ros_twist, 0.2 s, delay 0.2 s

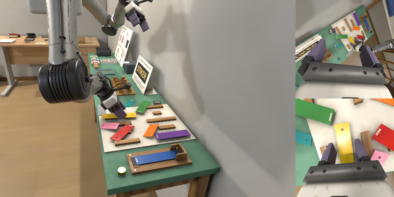R 226 -191 20, 57 -6 -82, -10 -99 0, 52. L 362 35 372, 29 -61 -74, -67 -68 30, 94. Base. Camera 84 -975 465, 29 86 -42, 95 -29 6

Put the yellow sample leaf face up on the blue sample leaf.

right_twist: {linear: {x: 0.000, y: 0.000, z: 0.000}, angular: {x: 0.00, y: 0.00, z: 0.00}}
right_gripper: {position: 0.032}
left_twist: {linear: {x: 0.000, y: 0.000, z: 0.000}, angular: {x: 0.00, y: 0.00, z: 0.00}}
left_gripper: {position: 0.094}
cmd_vel: {linear: {x: 0.000, y: 0.000}, angular: {z: 0.00}}
